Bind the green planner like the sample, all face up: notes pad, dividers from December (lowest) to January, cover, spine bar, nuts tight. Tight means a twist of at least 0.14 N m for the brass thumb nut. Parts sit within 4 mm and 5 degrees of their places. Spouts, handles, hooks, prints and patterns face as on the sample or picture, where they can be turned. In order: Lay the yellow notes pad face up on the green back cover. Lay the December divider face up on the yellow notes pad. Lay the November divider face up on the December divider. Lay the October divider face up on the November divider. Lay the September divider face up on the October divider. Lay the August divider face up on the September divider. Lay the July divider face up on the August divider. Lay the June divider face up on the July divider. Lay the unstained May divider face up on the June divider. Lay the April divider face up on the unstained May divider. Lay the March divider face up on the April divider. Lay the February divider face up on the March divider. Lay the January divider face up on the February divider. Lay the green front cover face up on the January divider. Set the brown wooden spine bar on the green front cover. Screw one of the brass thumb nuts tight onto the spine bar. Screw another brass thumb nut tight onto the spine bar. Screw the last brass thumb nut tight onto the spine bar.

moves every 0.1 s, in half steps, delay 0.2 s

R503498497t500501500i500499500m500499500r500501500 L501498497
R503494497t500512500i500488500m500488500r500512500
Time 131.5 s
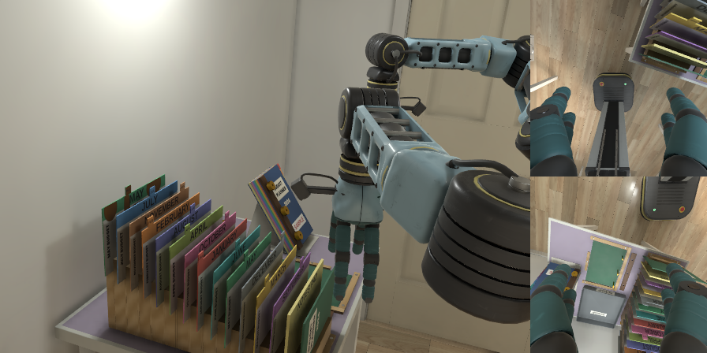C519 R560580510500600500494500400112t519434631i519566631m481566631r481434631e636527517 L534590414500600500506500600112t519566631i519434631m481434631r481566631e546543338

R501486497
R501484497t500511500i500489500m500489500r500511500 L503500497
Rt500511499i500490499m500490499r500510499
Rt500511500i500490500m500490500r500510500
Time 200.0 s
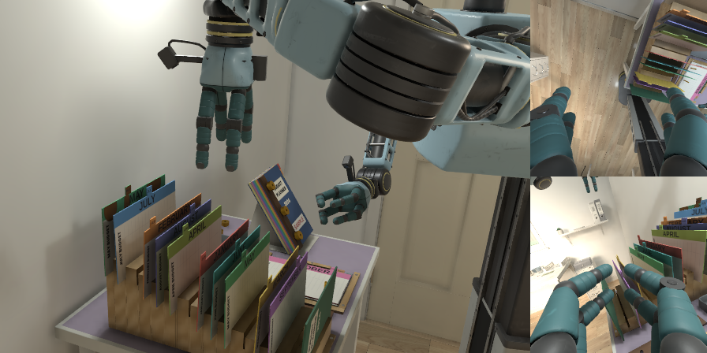C519 R539608501445505417420526555013t518485631i519514631m481515631r481486631e589543588 L489550420500600500511500599112t519566631i519434631m481434631r481566631e527514356

R474514473527474516500
R479524476522478514500
R484540478517484511500
R489552481511490507500
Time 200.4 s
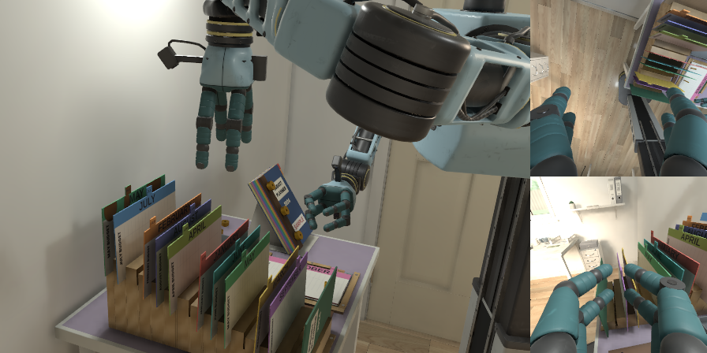C519 R534609496458515410410508543013t518485631i519514631m481515631r481486631e585544588 L489550420500600500511500599112t519566631i519434631m481434631r481566631e527514356

R492560484
R495558485e473540478
R497550484502500499500
R496542482
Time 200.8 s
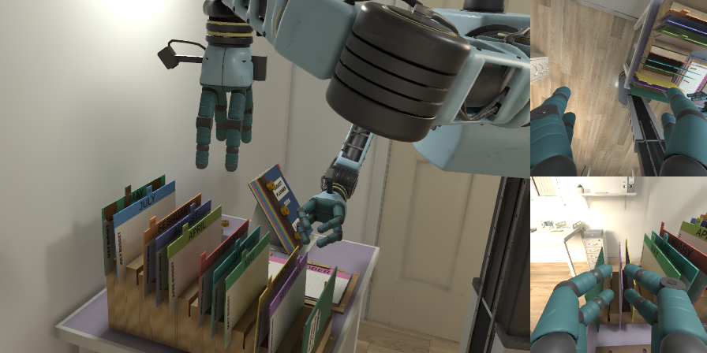C519 R531617493464520409407500536013t518485631i519514631m481515631r481486631e581550585 L489550420500600500511500599112t519566631i519434631m481434631r481566631e527514356

R495536480
R496532482
R496528482
R497522486
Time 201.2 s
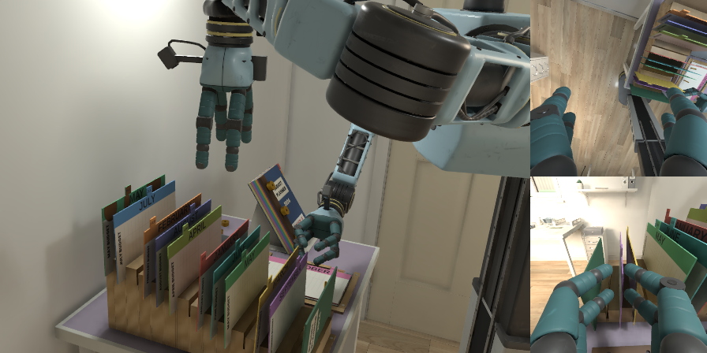C519 R530626490465520409407500536013t518485631i519514631m481515631r481486631e577556581 L489550420500600500511500599112t519566631i519434631m481434631r481566631e527514356

R499516490
R501510496
hold
hold
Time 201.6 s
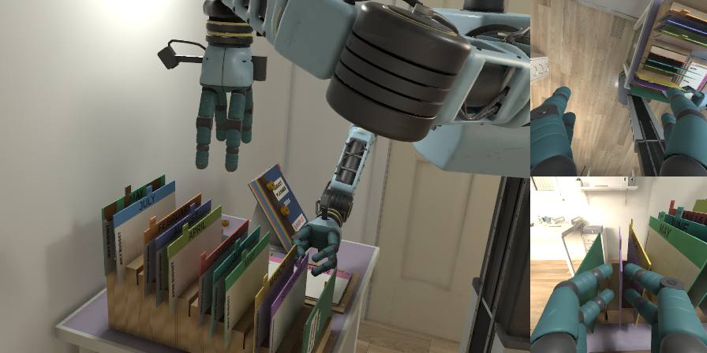C519 R529630487465520409407500536013t518485631i519514631m481515631r481486631e576560579 L489550420500600500511500599112t519566631i519434631m481434631r481566631e527514356

hold
Rt500505500i500495500m500495500r500504500
hold
Rt500505500i500495500m500495500r500504500
Rt500505500i500495500m500495500r500504500
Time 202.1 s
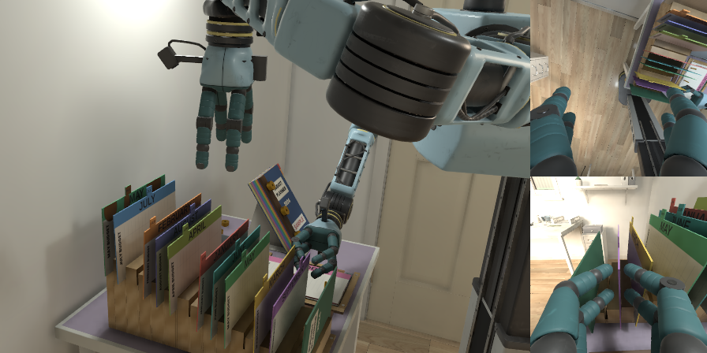C519 R529631487465521409407500536011t518486631i519514631m481514631r481486631e576560578 L489550420500600500511500599112t519566631i519434631m481434631r481566631e527514356

Rt500505500i500495500m500495500r500504500
Rt500505500i500495500m500495500r500504500
Rt500500499i500500499m500499500r500504501
Rt500506497i500492496m500491496r500506497
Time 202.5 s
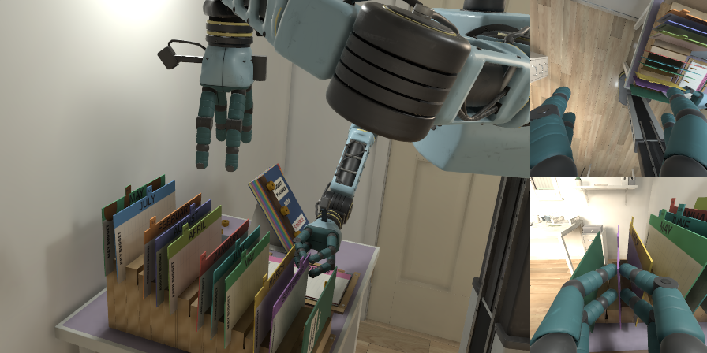C519 R529631487465521409407500536000t518492631i519508631m481509632r481491631e576560578 L489550420500600500511500599112t519566631i519434631m481434631r481566631e527514356

R501500497t500515492i500479488m500478487r500519489
Rt500522487i500468479m500468478r500529479
R502498499t500523486i500467476m500466475r500530478
R502490499m500467476
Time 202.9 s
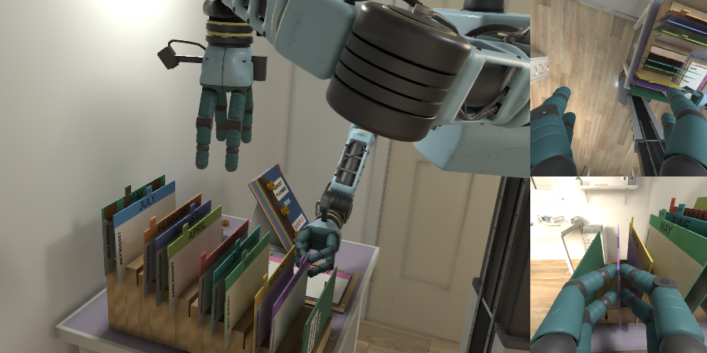C519 R529631487465521409407500536000t518494631i519506631m481507631r481494630e575560578 L489550420500600500511500599112t519566631i519434631m481434631r481566631e527514356

R503476501
R503452501
R503430501
R504404505
